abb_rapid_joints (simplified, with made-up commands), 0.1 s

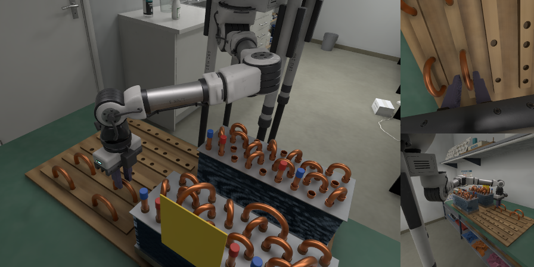R joints -44 93 98 86 86 82 48, 812 13 79, -1 0 -100, -100 -1 1, 22. Torso joints 672. Base. Camera 1113 415 596, -69 -41 -59, -55 83 7
MoveAbsJ [-43.8,93.5,98.1,86.0,85.7,82.5,48.0], v10, fine, tool0;
g_MoveTo 22.2;
Set_torso [671.6];
Set_base [0.0,0.0,0.0];

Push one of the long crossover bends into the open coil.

MoveAbsJ [-43.8,93.1,98.4,85.9,86.0,82.1,48.1], v40, fine, tool0;
